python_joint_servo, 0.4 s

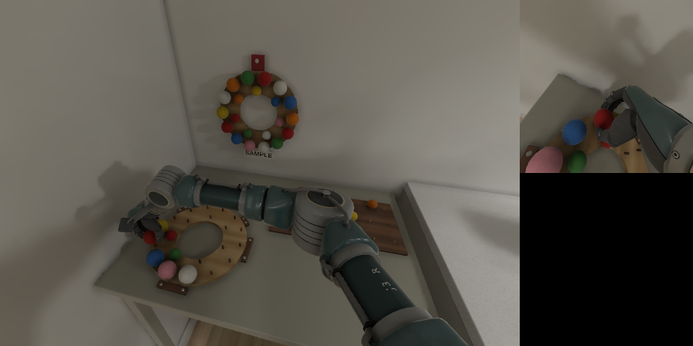R joints 80 2 -86 70 72 -54 11, 575 233 62, 0 0 -100, 51 86 0, 37, tips 15 20 124, 24 72 125, 6 72 125, -10 43 56, -22 42 51. Torso joints 671. Base. Head -7 36. Camera 142 -12 559, 81 -10 -58, -13 -99 0
arm.servo_j([1.391, 0.027, -1.501, 1.228, 1.258, -0.934, 0.196])
arm.gripper.move(0.037)
arm.move_thumb(0.015, 0.020, 0.124)
arm.move_index(0.024, 0.072, 0.125)
arm.move_middle(0.006, 0.072, 0.125)
arm.move_ring(-0.010, 0.043, 0.056)
arm.move_little(-0.022, 0.042, 0.051)
torso.move(0.671)
base.move(0.000, 0.000, 0.000)
head.move(-0.130, 0.620)

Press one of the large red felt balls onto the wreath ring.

arm.servo_j([1.351, 0.022, -1.515, 1.211, 1.230, -0.902, 0.190])
arm.gripper.move(0.020)
arm.move_thumb(0.019, 0.058, 0.111)
arm.move_index(0.021, 0.053, 0.120)
arm.move_middle(0.006, 0.054, 0.118)
arm.move_little(-0.021, 0.041, 0.052)
